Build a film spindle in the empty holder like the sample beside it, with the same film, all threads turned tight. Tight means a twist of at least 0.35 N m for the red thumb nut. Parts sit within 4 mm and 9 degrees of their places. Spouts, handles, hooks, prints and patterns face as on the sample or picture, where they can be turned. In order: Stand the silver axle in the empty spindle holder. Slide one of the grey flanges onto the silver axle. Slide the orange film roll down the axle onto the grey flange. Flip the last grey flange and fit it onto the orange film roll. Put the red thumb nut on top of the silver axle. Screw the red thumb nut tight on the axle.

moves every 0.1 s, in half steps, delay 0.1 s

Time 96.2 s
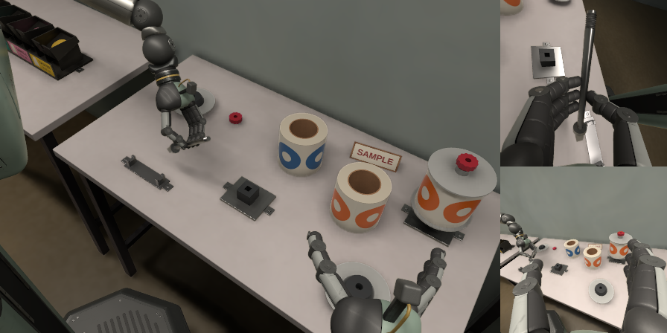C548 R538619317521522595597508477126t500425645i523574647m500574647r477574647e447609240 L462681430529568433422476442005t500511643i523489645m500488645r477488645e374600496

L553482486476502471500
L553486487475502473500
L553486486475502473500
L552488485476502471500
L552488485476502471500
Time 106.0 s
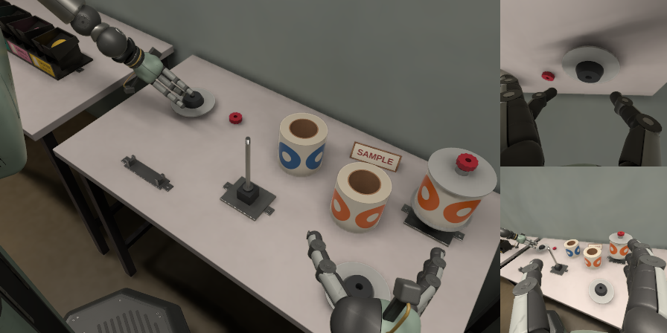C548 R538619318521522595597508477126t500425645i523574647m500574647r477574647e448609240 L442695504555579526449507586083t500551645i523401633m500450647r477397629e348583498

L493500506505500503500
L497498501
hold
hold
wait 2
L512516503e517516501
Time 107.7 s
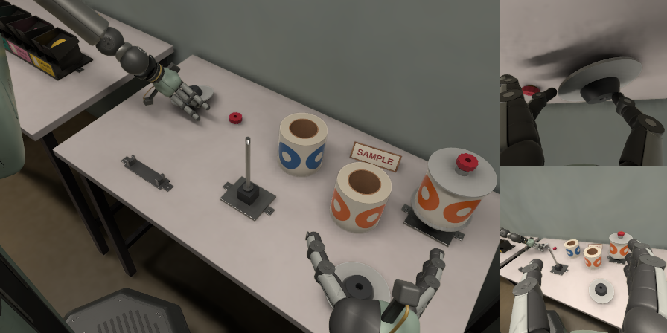C548 R538619317521522595597508477126t500425645i523574647m500574647r477574647e448609240 L452710510554578532451498587086t500554644i523401633m500450647r477397629e360598496

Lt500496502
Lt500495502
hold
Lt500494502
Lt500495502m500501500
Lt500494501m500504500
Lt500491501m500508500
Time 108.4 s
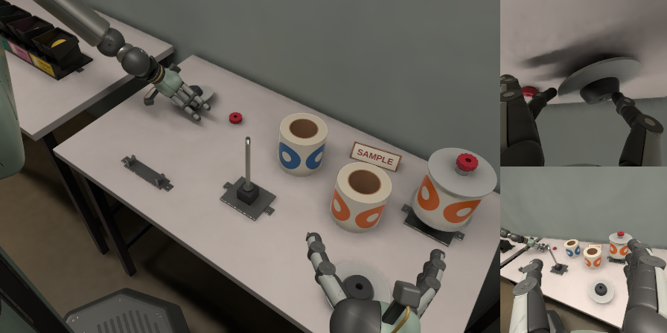C548 R538619317521522595597508477126t500425645i523574647m500574647r477574647e448609240 L452710511553578533451497587086t500554644i523401633m500450647r477397629e360598496

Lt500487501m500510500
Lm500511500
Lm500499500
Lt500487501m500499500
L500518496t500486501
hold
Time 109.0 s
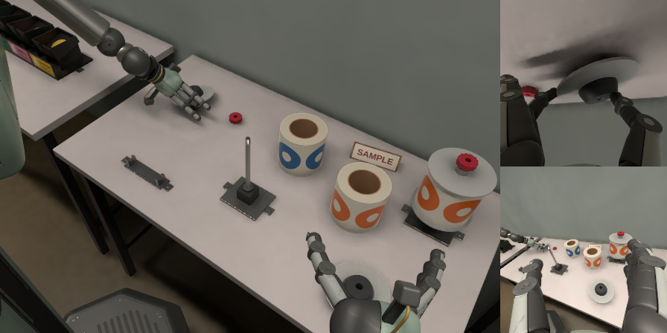C548 R538619317521522595597508477126t500425645i523574647m500574647r477574647e448609240 L453710511553578533451496587080t500551644i523401633m500453647r477397629e360598496

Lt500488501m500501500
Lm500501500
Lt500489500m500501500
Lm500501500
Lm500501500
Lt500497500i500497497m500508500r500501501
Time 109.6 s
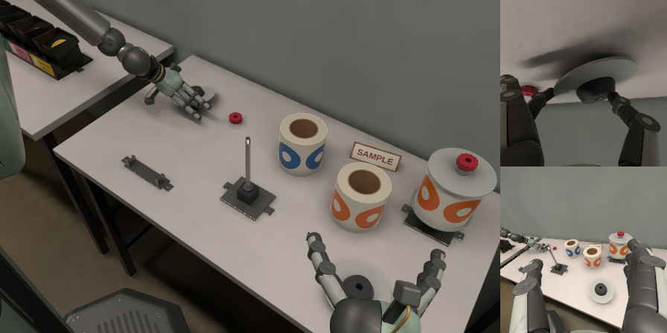C548 R538619317521522595597508477126t500425645i523574647m500574647r477574647e448609240 L453710511553578533451497587080t500547644i523401633m500449646r477397629e360598496

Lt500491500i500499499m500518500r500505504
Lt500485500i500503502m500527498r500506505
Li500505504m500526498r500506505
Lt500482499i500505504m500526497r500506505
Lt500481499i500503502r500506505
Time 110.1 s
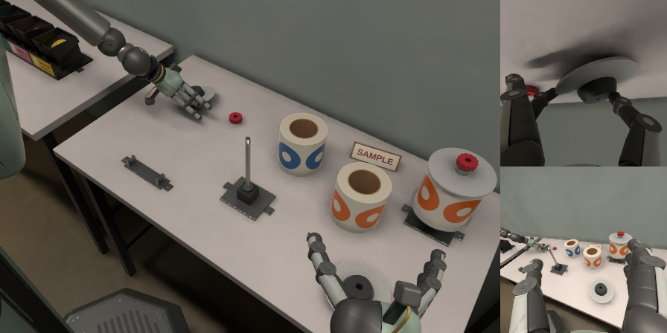C548 R538619317521522595597508477126t500425645i523574647m500574647r477574647e448609240 L453710511553578533451497587078t500549644i523408638m500453647r477403634e360598496

Li500502501r500507505
Lt500483500m500522498
L494514495t500492500m500510500r500501500
L494506495t500501500m500500501r500495497
L493498497m500499500
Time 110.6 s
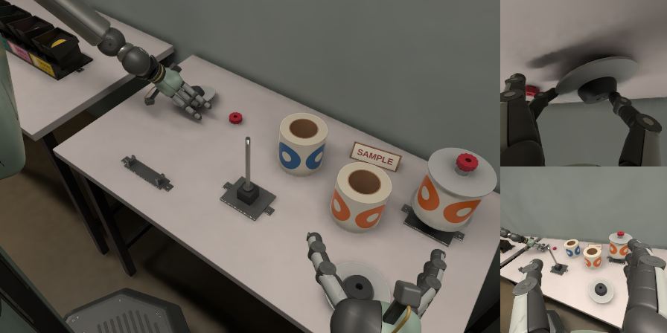C548 R538619317521522595597508477126t500425645i523574647m500574647r477574647e448609240 L453710511553578532451497587079t500549644i523410639m500453647r477410639e360598496

L490490498t500501500
L481478498495500497500t500501500i500500501m500499499
L468466498495500497500t500502500m500498500
L461462497t500503501i500494495m500497500r500496497
L462464495496500500500i500491493r500494495
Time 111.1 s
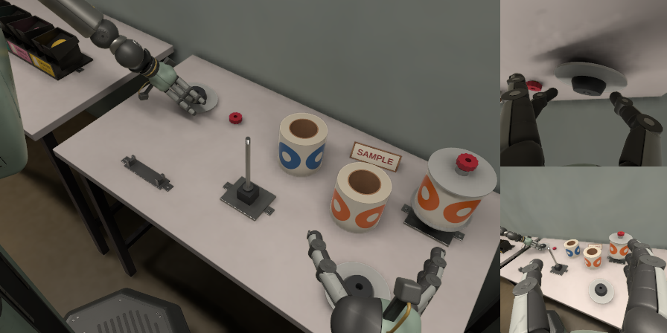C548 R538618318521522595597508477126t500425645i523574647m500574647r477574647e447609240 L448705510554579529451501587082t500551644i523410639m500451647r477405636e356593497

L473476496496500500500r500494495
L485486499i500493495r500496496
L493494501i500496496r500496497
Lt500499500i500496496r500497497
Li500496496
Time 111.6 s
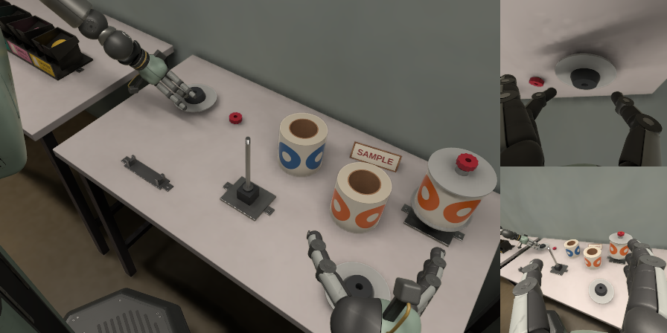C548 R538619318521522595597508477126t500425645i523574647m500574647r477574647e448609240 L443700510554580528451503587086t500553645i523401633m500450647r477400631e351586498

hold
hold
L511508505t500499500m500501500
L523518513503500499500
L532526517504500500500
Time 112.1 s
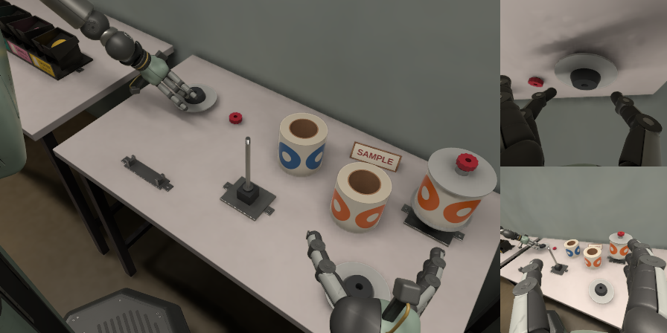C548 R538618317521522595597508477126t500425645i523574647m500574647r477574647e448609240 L445702511554579528451503587085t500553645i523398629m500450647r477398629e352587498

L532530517504500500500
L526530515
L517528510
L512526508
L508522506
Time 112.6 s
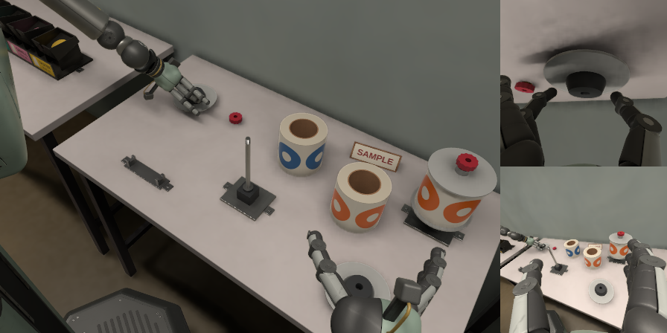C548 R538619318521522595597508477126t500425645i523574647m500574647r477574647e447609240 L452710515554579530451501587084t500552645i523398629m500450647r477397629e359596496

L505514504
L501508503
L500502500
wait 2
Lt500497500m500503500
Lt500493500m500507500
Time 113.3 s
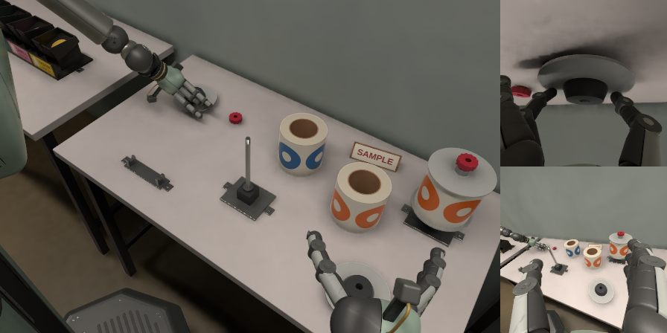C548 R538619318521522595597508477126t500425645i523574647m500574647r477574647e447609240 L454713516554579530451500587084t500552645i523398629m500450647r477397629e361599495

Lt500490500m500510500
Lt500490500m500511500
Lt500492500m500511500
Lt500494500m500505500
Lt500503500m500504499
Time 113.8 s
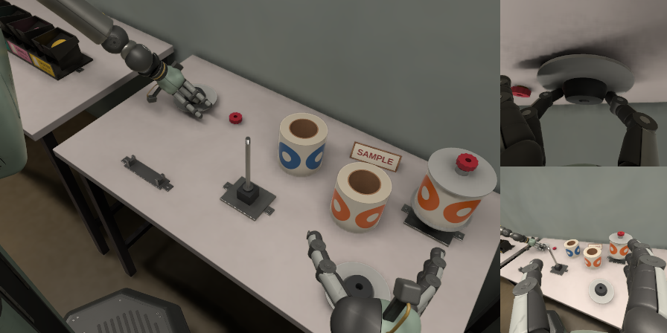C548 R538619318521522595597508477126t500425645i523574647m500574647r477574647e447609240 L454713516554579530451500587063t500543645i523398629m500462647r477397629e361599495

Lt500497500i500502502m500513498r500504504
Lt500491499i500505504m500521495r500506505
Lt500487499i500506505m500521496r500506505
L498498499t500482498i500506505m500523495r500506505
L498496499i500506505r500506505
